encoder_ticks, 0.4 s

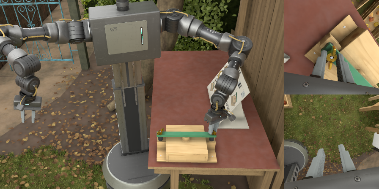R joints 125 62 -133 116 -84 -2 -42, 419 -516 1133, 0 -27 -96, 2 -96 27, 31. L joints 70 52 -93 96 -67 -12 152, 483 367 930, 4 -9 -100, 36 -93 9, 22. Torso joints 894. Base. Camera 1477 -125 1968, -80 11 -59, 17 98 -5
3466,2754,529,3373,1094,2028,1568,31,2845,2643,985,3140,1288,1915,3778,22,894,0,0,2048

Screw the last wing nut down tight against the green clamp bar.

3466,2754,529,3373,1094,2029,1568,31,2844,2639,984,3138,1284,1913,3789,34,894,0,0,2048
